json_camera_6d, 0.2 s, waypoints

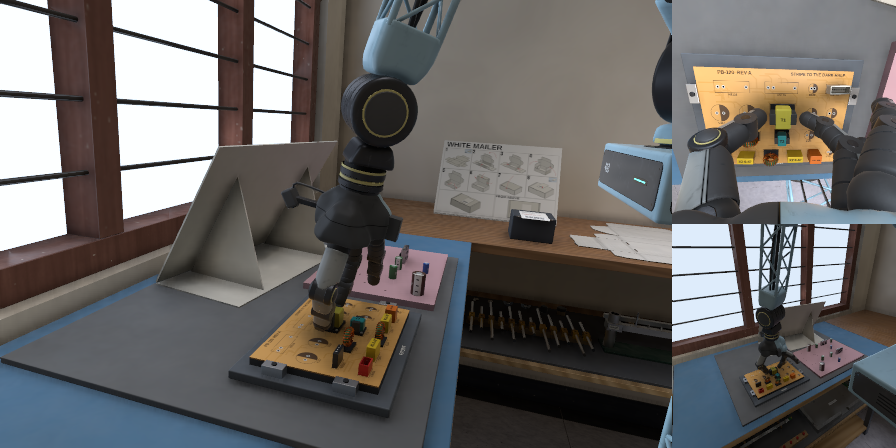R -4 114 643, -20 92 33, 33 -26 91, 44, tips 0 -36 176, 30 115 164, 0 32 178, -30 115 165. Base. Camera 330, 6 -97 -23
{"arm": {"position": [-0.004, 0.114, 0.643], "rotation": [-0.922, -0.293, 0.254, 0.332, -0.258, 0.907], "gripper": 0.044, "thumb": [0.000, -0.036, 0.176], "index": [0.030, 0.115, 0.164], "middle": [0.000, 0.032, 0.178], "ring": [-0.030, 0.115, 0.165]}, "base": [0.000, 0.000, 0.000]}

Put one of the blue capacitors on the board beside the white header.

{"arm": {"position": [-0.003, 0.100, 0.645], "rotation": [-0.922, -0.293, 0.254, 0.332, -0.257, 0.907], "gripper": 0.027, "thumb": [0.000, -0.026, 0.176], "index": [0.030, 0.125, 0.157], "middle": [0.000, 0.022, 0.178], "ring": [-0.030, 0.124, 0.157]}, "base": [0.000, 0.000, 0.000]}
